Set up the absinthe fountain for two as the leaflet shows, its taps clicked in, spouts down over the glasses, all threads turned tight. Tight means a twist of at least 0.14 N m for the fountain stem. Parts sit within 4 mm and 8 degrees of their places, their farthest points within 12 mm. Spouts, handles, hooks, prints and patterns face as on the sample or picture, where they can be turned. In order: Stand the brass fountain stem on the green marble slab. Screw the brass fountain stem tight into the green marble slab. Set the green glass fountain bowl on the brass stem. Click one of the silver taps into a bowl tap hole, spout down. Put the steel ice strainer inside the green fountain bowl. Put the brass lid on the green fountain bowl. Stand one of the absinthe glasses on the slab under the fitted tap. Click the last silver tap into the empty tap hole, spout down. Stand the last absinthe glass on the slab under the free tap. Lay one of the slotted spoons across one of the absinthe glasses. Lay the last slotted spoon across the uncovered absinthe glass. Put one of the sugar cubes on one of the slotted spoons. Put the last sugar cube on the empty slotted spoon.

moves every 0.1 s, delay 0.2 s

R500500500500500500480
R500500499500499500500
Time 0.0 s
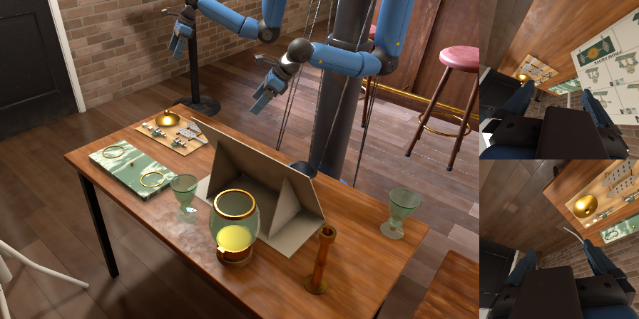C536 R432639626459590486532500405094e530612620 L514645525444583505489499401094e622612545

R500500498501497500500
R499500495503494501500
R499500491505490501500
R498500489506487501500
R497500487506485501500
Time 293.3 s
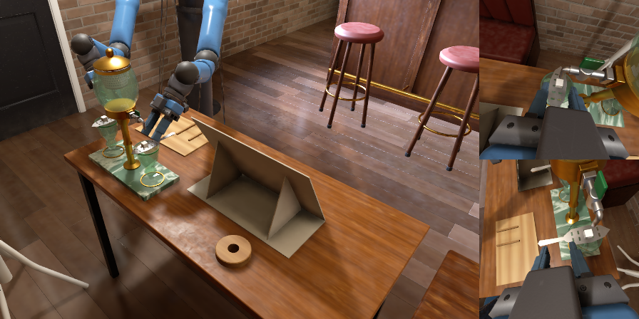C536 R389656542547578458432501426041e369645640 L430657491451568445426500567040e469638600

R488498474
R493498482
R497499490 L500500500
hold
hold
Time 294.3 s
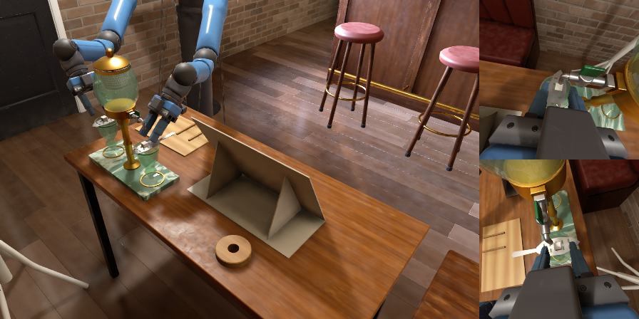C536 R382656527546578458432500426041e365629629 L429657489450567445426500567040e468636599

R506509495 L496505495
R504507496 L497504497
R502504498 L498502499
hold
L500499500
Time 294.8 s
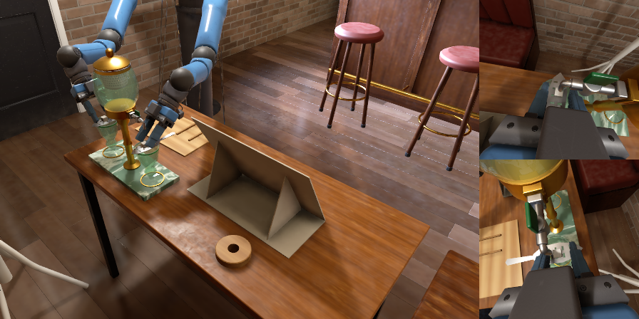C536 R385661525546578458432500426041e366628628 L427660487450567445426500567040e467633597

R500499500500500500472 L500499500500500500473
hold
hold
hold
hold
hold
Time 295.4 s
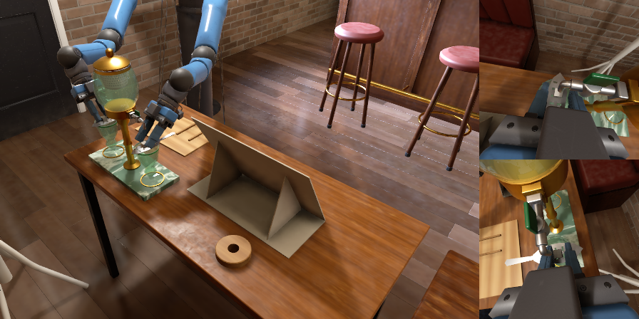C536 R385661525546578458432500426017e366627628 L427660487450567445426500567038e467633597

hold
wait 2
R500498500 L500498500
R500497501 L501497500
R501498502 L502497501
R502499503 L502498502
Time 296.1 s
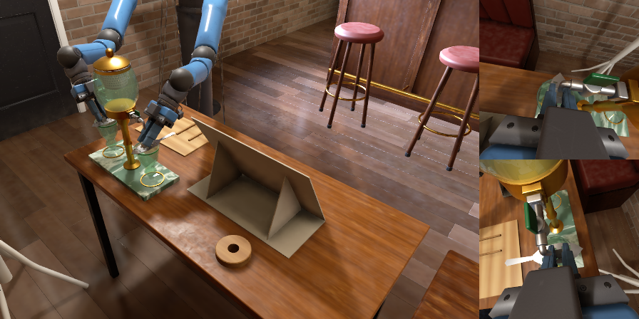C536 R385660524546578458432500426016e366627628 L427660487450567445426500567015e467633597

L502500503
R502500502 L502500502
R501501502 L502500501
L501501500
R500501500
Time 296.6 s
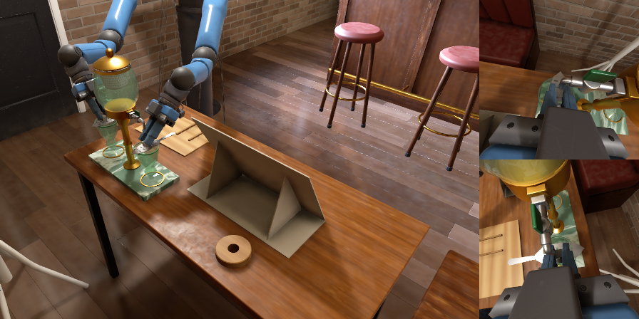C536 R385660525546578458432500426016e367629629 L428660487450567445426500567015e467634598

R500501500 L499500500
hold
L500500501
hold
hold
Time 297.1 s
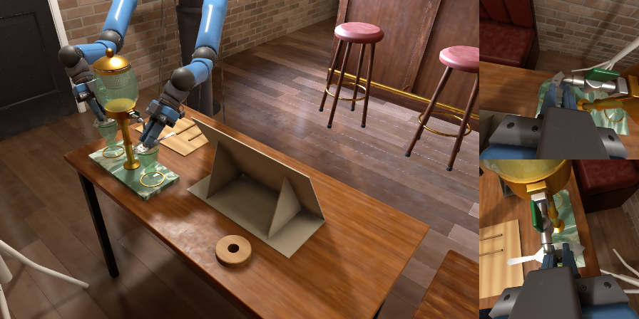C536 R385661526546578458432500426016e367629629 L428660487450567445426500567015e467634598

hold
R500499500
R500498500
R501498502
R502499503
R502500503
R502499503
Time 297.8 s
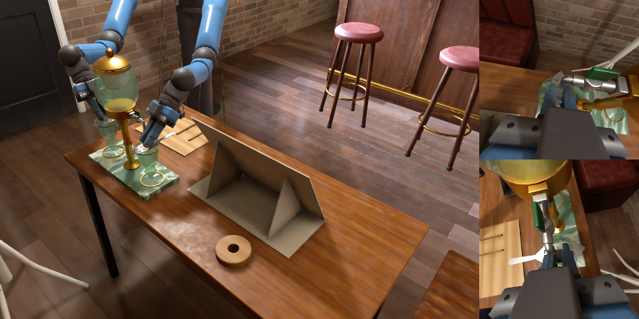C536 R386660526546578458432500426016e367629629 L428660487450567445426500567015e467634598

hold
R500501501 L500500500
R500501500
hold
hold
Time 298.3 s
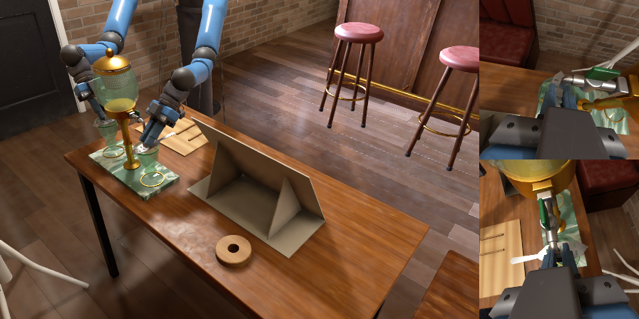C536 R386660527546578458432500426016e367631630 L428660487450567445426500567015e467634598

hold
hold
R500500500500500500525 L500500500500500500525
hold
hold
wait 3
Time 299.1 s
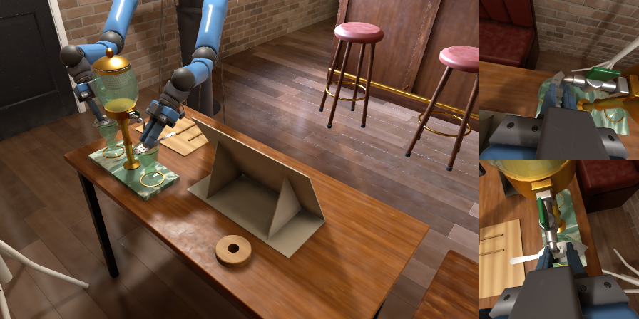C536 R386661527546578458432500426037e367631630 L428660487450567445426500567015e467634598

hold
hold
R499498502 L502498502
R497494504 L504495506
R494489507 L509491510
R490483510 L513487515
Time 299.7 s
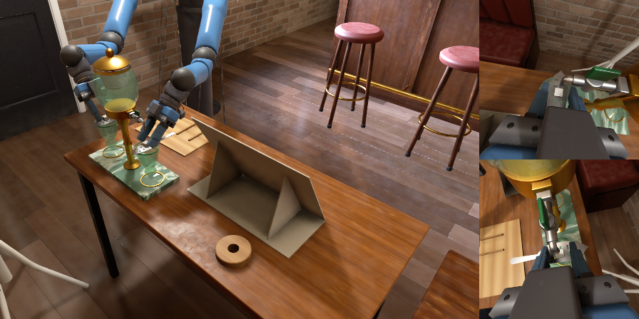C536 R386660527546578458432500426041e367631630 L428660488450567445426500567040e468634598

R488480515500501501500 L517485521
R487480520500502501500 L520484526501500499500
R487482526501503501500 L522483529502500498500
R487483532502504501500 L523482533503500498500
R487486534502504501500 L524482535503500497500
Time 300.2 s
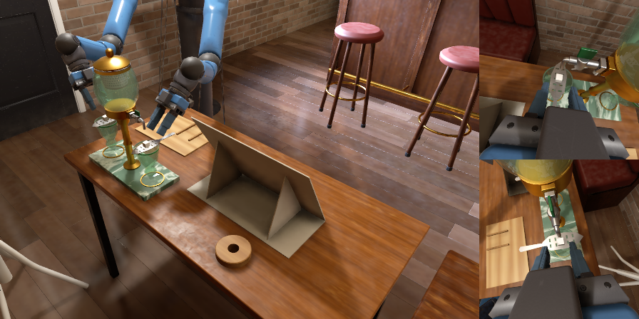C536 R381652534545578457431500428041e365635633 L436653497451568445426500567040e471642604

R488488531502504502500 L525482535503500497500
R492491524502504502500 L524483533503501498500
R495494516 L521484529503501498500
R497497508501501500500 L517488523
L511492515502500499500
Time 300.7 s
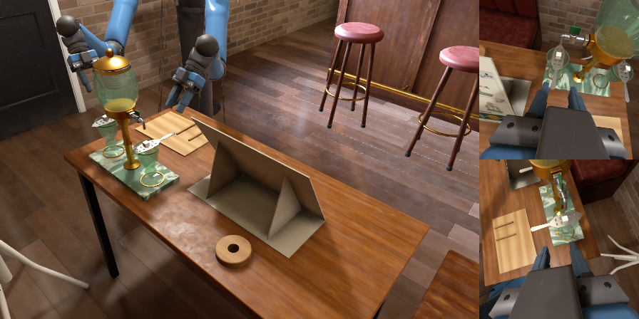C536 R374644550539581456425499433041e363644640 L449643516454572448426501567040e477649610

L505496508
hold
hold
hold
R502501496500499500500
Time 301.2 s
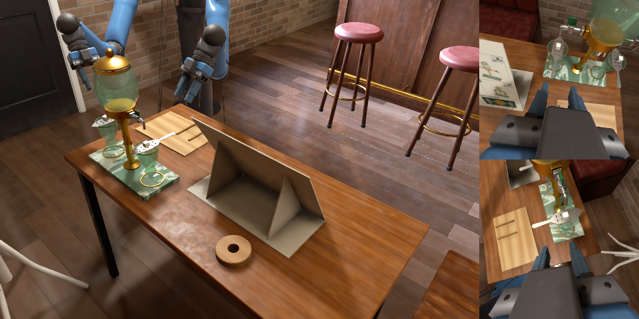C536 R373644552539581456425500434041e363645640 L454640523455574450426500567040e479650611

R504503489499498499500
R507506479499497499500
R509509470498495499500
R511512466498495498500 L501500500
R513514465498495498500
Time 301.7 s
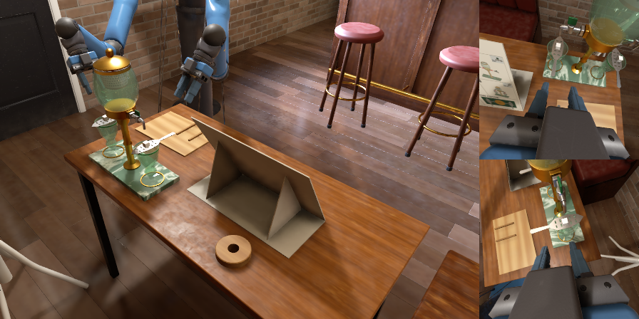C536 R376646545541580457428500431041e363642638 L454640523455574450426500567040e479650611

R513516472498496499500
R512516481
R509514488
R507510493499500500500
R504505497
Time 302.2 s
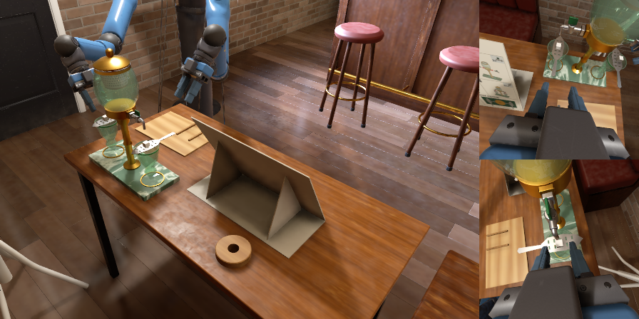C536 R382654530546578458432500426041e365632631 L454640523455574450426500567040e479650611

hold
hold
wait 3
R499499500
hold
hold
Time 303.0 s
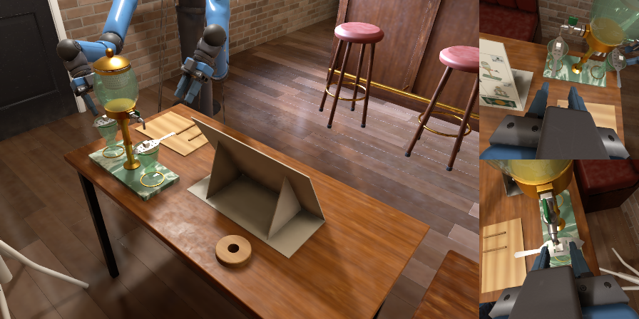C536 R384656529546578457432500426041e366632631 L454640523455574450426500567040e479650611

hold
L496500503
L490502506
L482504511500500499500
L475506516
L467508521
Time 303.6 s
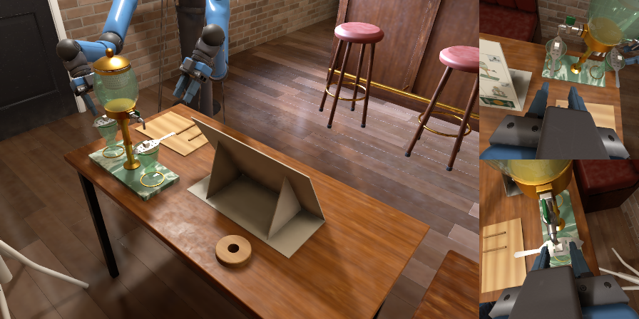C536 R383656529546578458432500426041e366632630 L452640524455574450426500567040e478651612

L461510525501500500500
L459510526501500499500
L459510526501500499500
L459510525
L460511523501500500500
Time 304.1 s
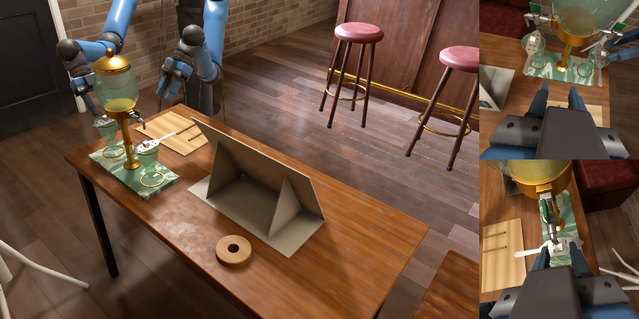C536 R383656529546578458432500426041e366632630 L434645536457575451426501567040e469658620

L462513519501500499500
L465514514501500499500
L469517508
L472519503501499500500
R502502499 L478518499
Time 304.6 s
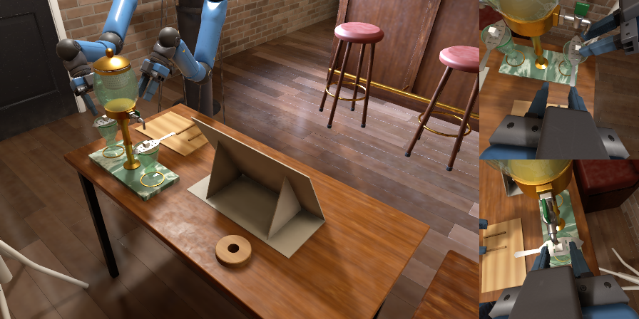C536 R383656529546578457432500426041e366632630 L412652547458577452425501566040e459662629

R503505498 L484515496
R504506497 L489513494500500500500
R505507497 L492511494
R505507497 L494509494
R504505497 L496507495
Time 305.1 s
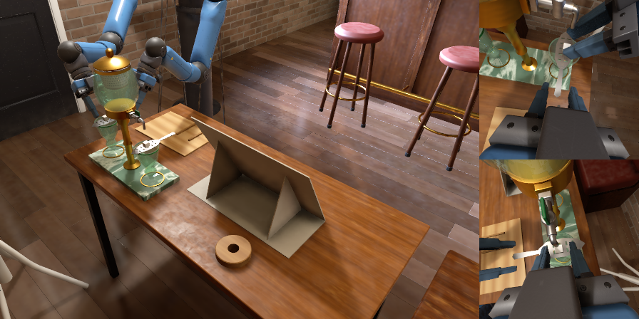C536 R384658528546578457432500426041e366631630 L401661546459577452425500566040e455662632

L498504497
R501501500
hold
hold
hold
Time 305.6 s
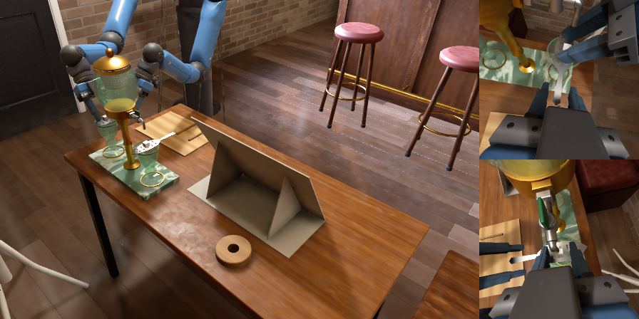C536 R386661527546578458432500426041e367631630 L399665544459577452425500566040e455662631

R500499500500500500473 L500500501500500500468
hold
L500499500
hold
hold
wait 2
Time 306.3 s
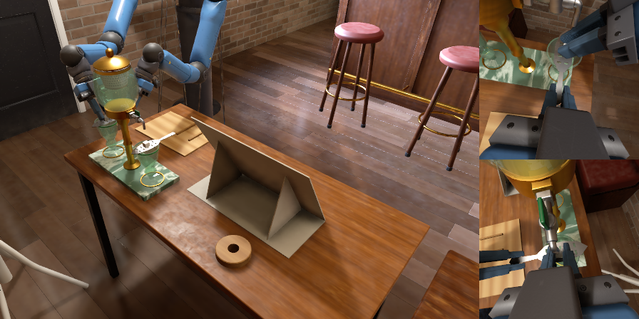C536 R386661527546578458432500426016e367631630 L399665544459577452425500566013e455662631

L500500500500500500495
L500500500500500500504
R500498501
L501500501
R500499500 L501500501500501500500
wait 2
R500499500 L501499501500501500524
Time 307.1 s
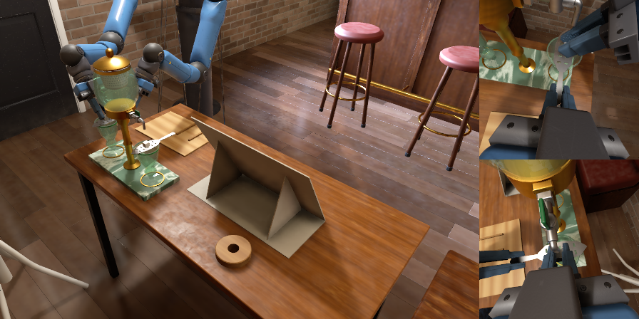C536 R386660527546578458432500426016e367631630 L399665544458577452425501566012e455662632

hold
L500500500
hold
hold
R500501500
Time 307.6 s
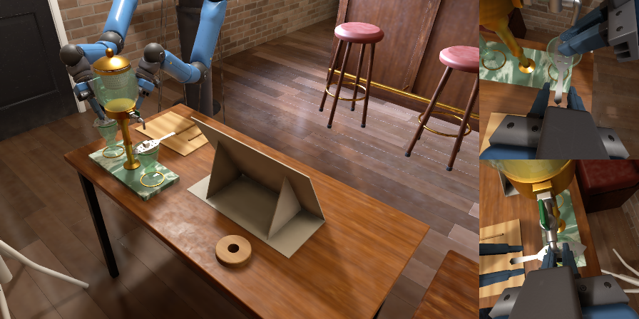C536 R386660527546578458432500426016e367630630 L400665544458577453426500567036e455662632

hold
R500501500
hold
hold
hold
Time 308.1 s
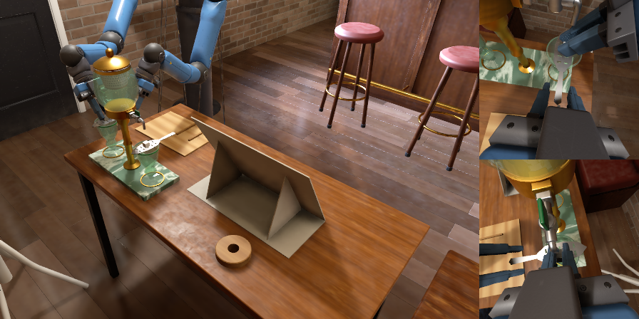C536 R386660527546578458432500426016e367630630 L400665544458577453426500567036e455662631

hold
R501500501500500500525
hold
hold
hold
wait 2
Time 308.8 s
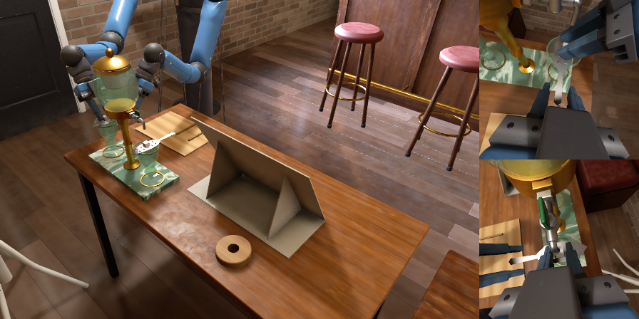C536 R386661527546578458432500426034e367631630 L400665544458577453426500567036e455662631

R498497501 L501498502500500500504
R497494503 L503494504
R494489506 L507489506
R490484510 L511483508
R488480515500501500500 L516480508
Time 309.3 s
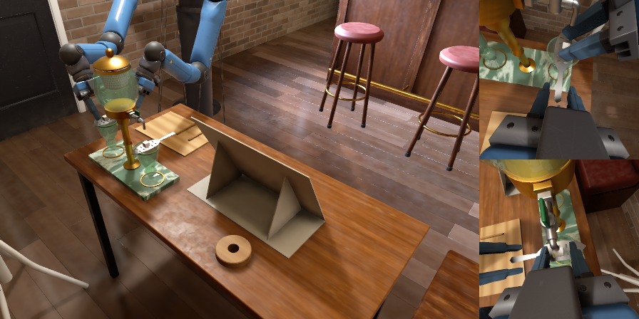C536 R385659528546578458433500426041e367631630 L400663545458577453426500567036e456662632

R487480520501502500500 L523479504
R487482527502503501500 L529479499499500501500
R487484532502504502500 L533479495498500502500
R487486534502505502500 L534480493
R489487531502504501500 L531483493499500501500
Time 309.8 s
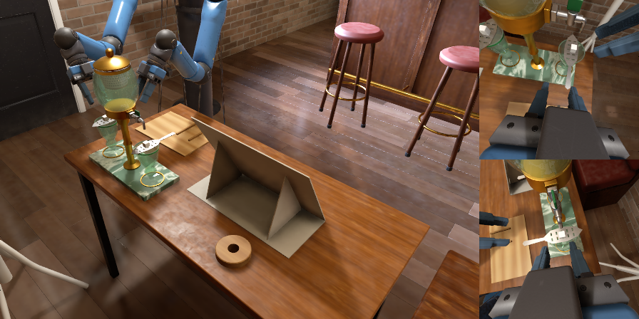C536 R378649539544579457430500429041e364637634 L413652547457576452426500567040e459662630

R492490524502503501500 L523487495499500501500
R494494516501502501500 L515492497
R497497508 L508496498499500500500
R499499503
hold
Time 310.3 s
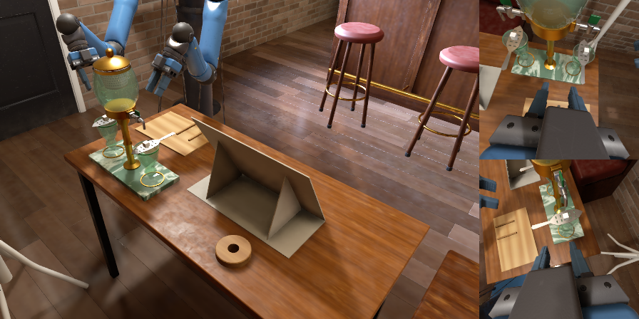C536 R373643552539581456425500434041e362644640 L426645544455574450426500567040e465661625

hold
hold
L500499500
hold
hold
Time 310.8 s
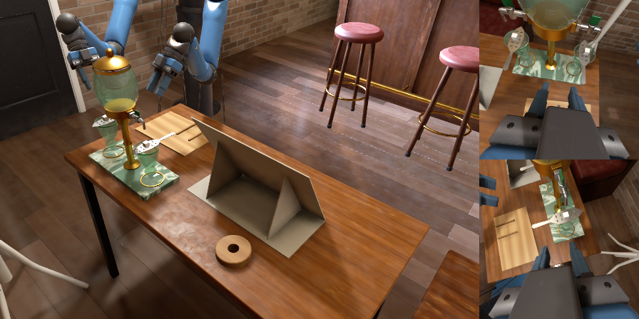C536 R373643552539581456425500433041e362645640 L426645544455574450426501567040e465661625

hold
hold
hold
hold
hold
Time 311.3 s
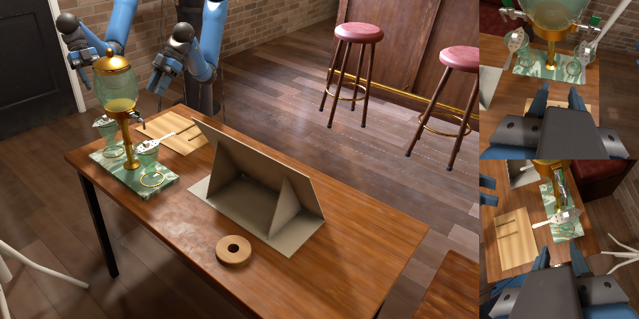C536 R373643552539581456425500433041e362645640 L426645544455574450426501567040e465661625

done
